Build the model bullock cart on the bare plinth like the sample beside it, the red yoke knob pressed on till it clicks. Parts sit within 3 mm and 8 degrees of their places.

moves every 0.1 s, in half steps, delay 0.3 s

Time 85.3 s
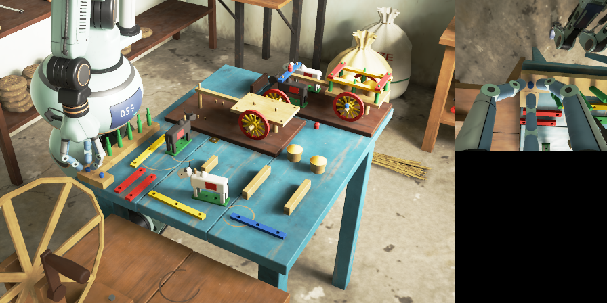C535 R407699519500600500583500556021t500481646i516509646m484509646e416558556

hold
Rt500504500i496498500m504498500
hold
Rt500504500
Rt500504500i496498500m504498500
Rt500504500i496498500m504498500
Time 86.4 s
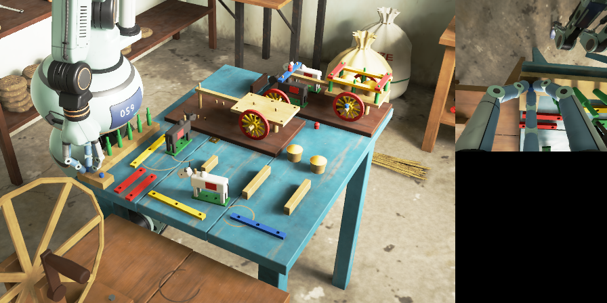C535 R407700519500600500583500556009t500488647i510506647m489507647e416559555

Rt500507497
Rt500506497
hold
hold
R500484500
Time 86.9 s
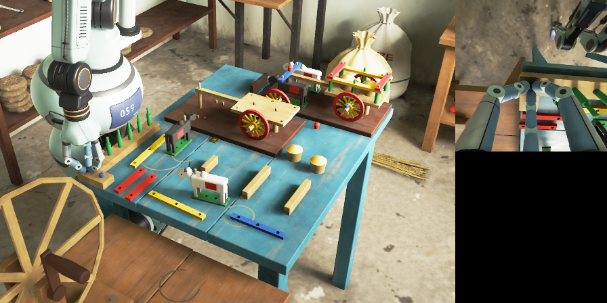C535 R407700519500600500583500556007t500488646i509505646m490506646e416559555

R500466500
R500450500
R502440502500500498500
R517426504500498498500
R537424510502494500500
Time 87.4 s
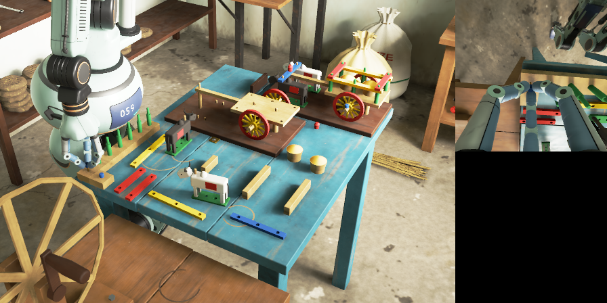C535 R407694519500600500583500556007t500488646i509505646m490506646e416555560

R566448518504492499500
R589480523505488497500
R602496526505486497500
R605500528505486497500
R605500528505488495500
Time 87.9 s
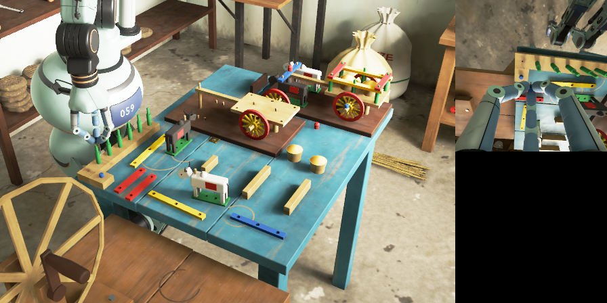C535 R420679523501600502579498561007t500488646i509505646m490506646e420548575

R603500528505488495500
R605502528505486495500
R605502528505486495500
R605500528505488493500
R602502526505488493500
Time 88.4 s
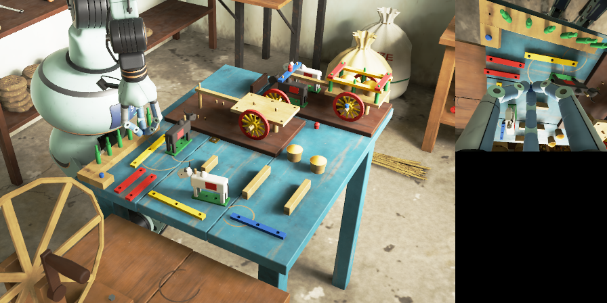C535 R448679530503600506571494570007t500488646i509505646m490506646e428549578

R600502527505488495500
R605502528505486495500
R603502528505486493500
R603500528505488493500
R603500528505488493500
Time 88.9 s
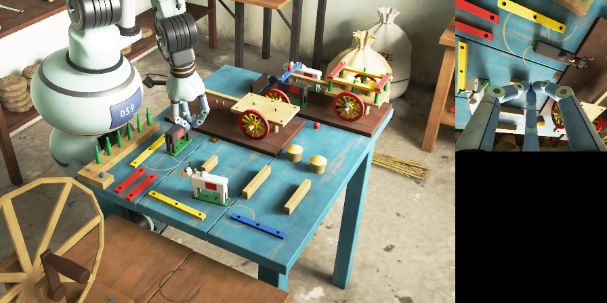C535 R476679538505599511562488578007t500488646i509505646m490506646e438553578

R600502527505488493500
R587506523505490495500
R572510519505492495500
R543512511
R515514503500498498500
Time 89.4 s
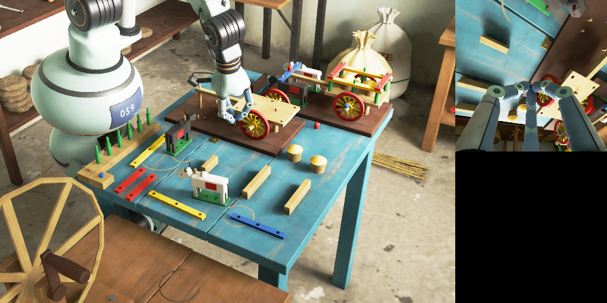C535 R503680545508598515552483584007t500488646i509505646m490506646e449559577

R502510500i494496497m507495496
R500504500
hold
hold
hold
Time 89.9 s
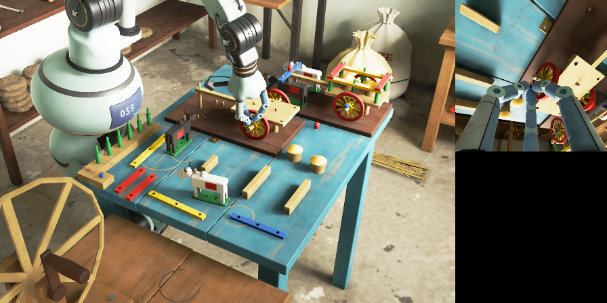C535 R508682547509598516550481585007t500488646i509505646m490506646e452562576

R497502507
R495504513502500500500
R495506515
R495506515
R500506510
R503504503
